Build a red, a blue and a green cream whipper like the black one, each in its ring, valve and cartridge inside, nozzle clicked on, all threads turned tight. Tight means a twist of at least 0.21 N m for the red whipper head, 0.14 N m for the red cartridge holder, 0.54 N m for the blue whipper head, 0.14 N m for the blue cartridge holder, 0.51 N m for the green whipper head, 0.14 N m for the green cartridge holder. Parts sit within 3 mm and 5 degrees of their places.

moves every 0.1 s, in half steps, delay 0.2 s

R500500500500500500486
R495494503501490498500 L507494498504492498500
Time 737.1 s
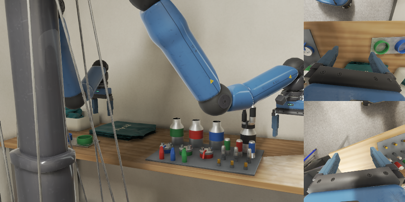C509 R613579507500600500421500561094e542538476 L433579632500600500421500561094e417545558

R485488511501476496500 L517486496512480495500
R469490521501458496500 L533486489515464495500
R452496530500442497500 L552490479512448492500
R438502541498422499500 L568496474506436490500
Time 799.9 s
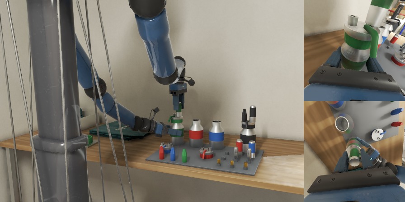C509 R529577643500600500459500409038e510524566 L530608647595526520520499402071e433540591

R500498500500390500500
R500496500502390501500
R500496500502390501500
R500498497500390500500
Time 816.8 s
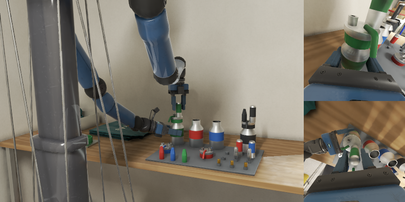C509 R529577643500600500598500522040e510524565 L530608647595526520520499402071e434540591

R511454472
R531490431503498500500
R546522402503498500500
R551538393503498500500
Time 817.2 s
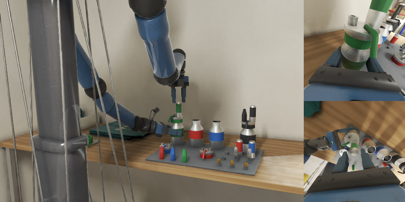C509 R531567639501600501598499522040e511529560 L530608647595526519520499402071e434540591

R551546393501496498500
R547552395498496499500
R545554396497496500500
R544554398496498502500
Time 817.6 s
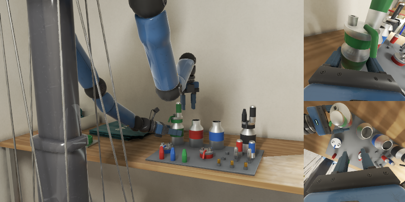C509 R542576615501600503597498524040e512542541 L530608647595526519520499402071e434540591

R544556401494498500500
R544560401496496499500
R544562401497496500500
R545564403
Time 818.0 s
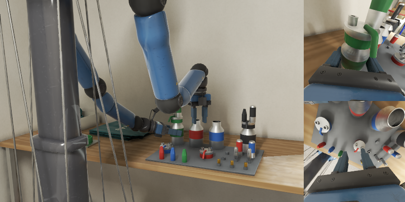C509 R551588593500600501597500526040e510549524 L530608647595526519520499402071e433540591

R541564411500498500500
R536566420500496500500
R527562436
R517552459
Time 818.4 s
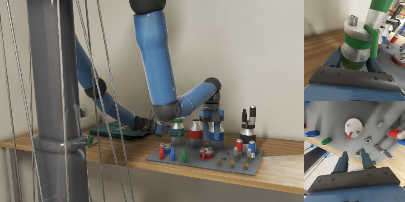C509 R560603572499600500596501528040e506552513 L530608647595526520520499402071e433540591

R510534479500498497500
R504516490
hold
hold
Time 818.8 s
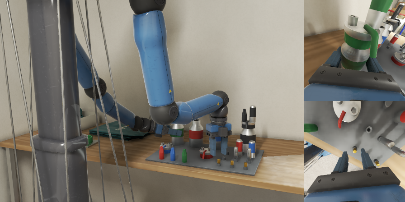C509 R564613564500600500595500530040e505552510 L530608647595526520520499402071e433540591

hold
hold
R502514501500500500486
R502530501
R500532500
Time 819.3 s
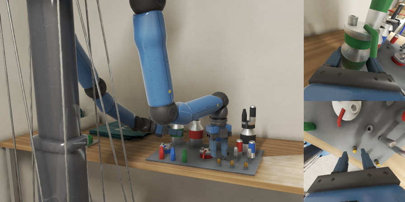C509 R564613564500600500595500530040e505552510 L530608647595526519520499402071e434540591

R498526499
R500514500
hold
hold
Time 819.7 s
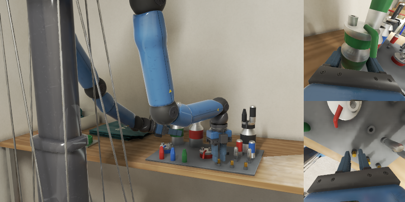C509 R564620564500600500595500530026e505552511 L530608647595526520520499402071e433540591

hold
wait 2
R498500499499500502480
hold
hold
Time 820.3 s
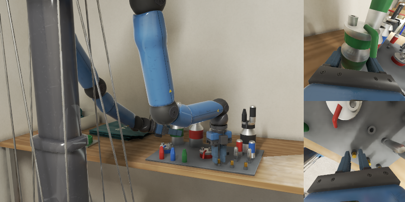C509 R564620564500600500595500530026e505552511 L530608647595526520520499402071e434540591

hold
hold
hold
R500490500
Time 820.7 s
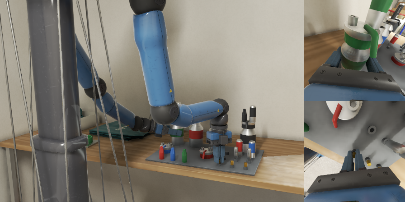C509 R564620565499600499595501530011e506552511 L530608647595526520520499402071e434540591

R500478500
R496462505
R491448513
R484434534
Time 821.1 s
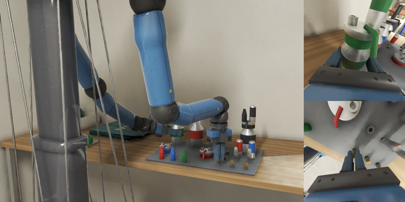C509 R564615565500600500595500530011e505552511 L530608647595526520520499402071e434540591

R473424559
R464418575503498500500
R460414582505498497500
R460412585510500495500
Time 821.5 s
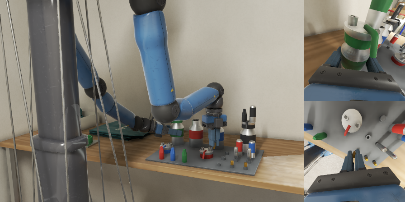C509 R557597579501600501595499531011e507551516 L530608647595526520520499402071e434540591

R462412583514500493500
R465412583518500492500
R466410582521500492500
R466406582522498493500
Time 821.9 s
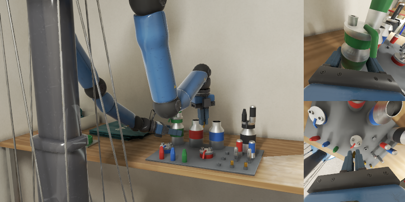C509 R550580595506599510595491530011e509549525 L530608647595526519520499402071e434540591

R464404580524498494500
R464402578524500494500
R465402576522500496500
R465402576523498498500
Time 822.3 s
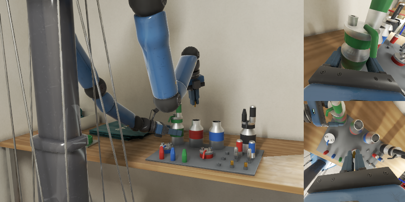C509 R542556615512595528594480528011e509545535 L530608647595526520520499402071e434540591

R466404579523498498500
R462414583516498500500
R455432591507498504500
R455478588495498506500
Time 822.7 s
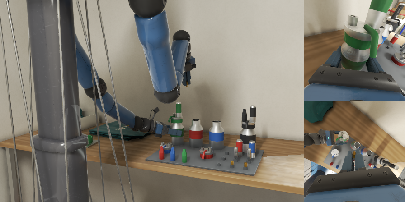C509 R534537634512591541593476526011e510537550 L530608647595526520520499402071e434540591

R458542572479498508500
R467592553467498511500
R477616533461500511500
R484618515462500510500
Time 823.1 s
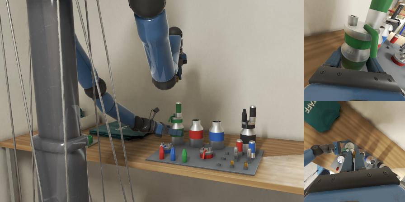C509 R527545648506596527594486530011e508527563 L530608647595526520520499402071e433540591

R491614508468500506500
R495598503478500504500
R496576499487498502500
R498556499493498502500
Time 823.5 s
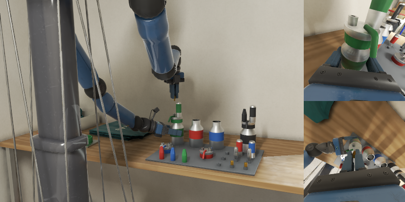C509 R524568651500600503595499532011e508518571 L530608647595526520521499402071e433540591

R498542499
R501526498
R500512497
hold
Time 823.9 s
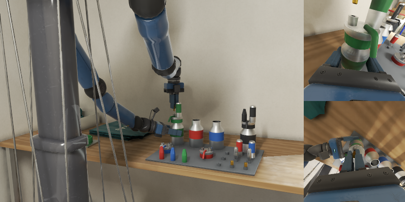C509 R524578651499600500595501533011e509516573 L530608647595526520520499402071e433540591

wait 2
R500500500
R500502500498500499500
R500504500
R500506500
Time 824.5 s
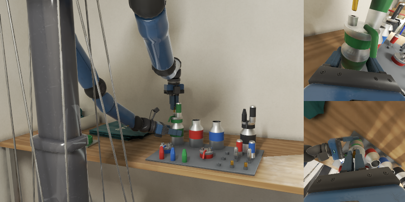C509 R524579651500600500595501533011e509516573 L530608647595526520520499402071e433540591

R500508497
R500508497
R498508499
R500508500
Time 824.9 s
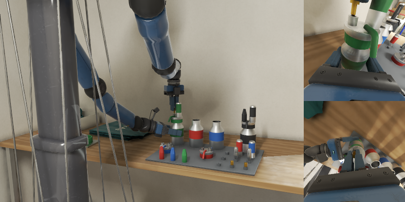C509 R524581651500600499595500533011e509515573 L530608647595526520520499402071e433540591

R500508500
R500508500
R498506499
hold
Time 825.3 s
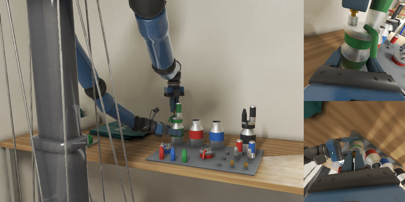C509 R524583651500600499595501533011e509515574 L530608647595526520520499402071e433540591

hold
R500500500501500498525
hold
hold
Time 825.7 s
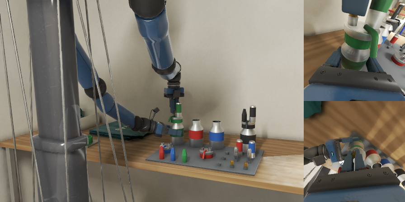C509 R524583651500600500595500533011e509515573 L530608647595526520520499402071e433540591

hold
hold
hold
R500496497
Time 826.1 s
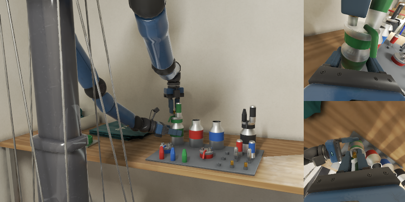C509 R524583651500600500595500533036e509515573 L530608647595526520520499402071e433540591

R500484497
R497472497
R483458496
R462450488
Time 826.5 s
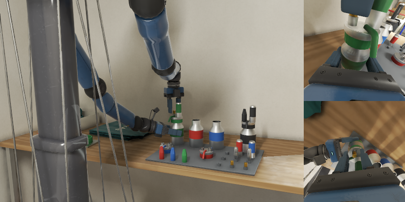C509 R524581651500600500595500533036e508516573 L530608647595526520520499402071e433540591

R433448479504500501500
R411450468508500499500
R399456454511500499500
R405466441513498501500
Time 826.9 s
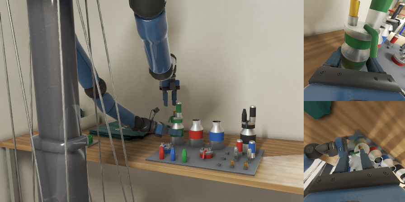C509 R513571648500600503595499533036e502525567 L530608647595526519520499402071e433540591

R445490420513498501500
R492514403508500499500
R537536403
R568548413497498500500
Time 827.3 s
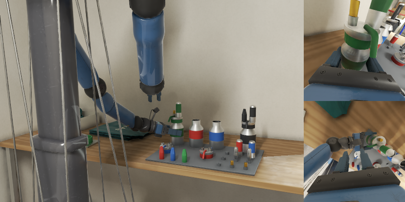C509 R498566634501599513594495533036e496539549 L529608647595526519520499402071e434540591

R580556418493498499500
R580558421489500498500
R573560420489500498500
R562564416490498499500
